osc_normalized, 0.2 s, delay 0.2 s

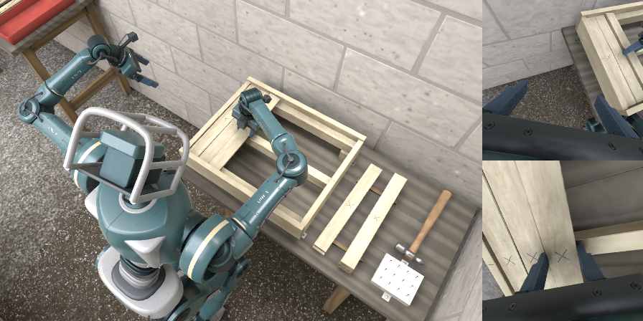R 514 35 130, 1 16 -99, 1 -99 -16, 46. L 420 390 303, 51 -28 -81, -49 -87 -1, 110. Base. Camera -117 -489 1287, 38 34 -86, 60 -79 -5

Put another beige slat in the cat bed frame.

[0.000, 0.000, 0.000, 0.000, 0.000, 0.000, -0.11, 0.000, 0.000, 0.000, 0.000, 0.000, 0.000, -1.00, 0.000, 0.000, 0.000]
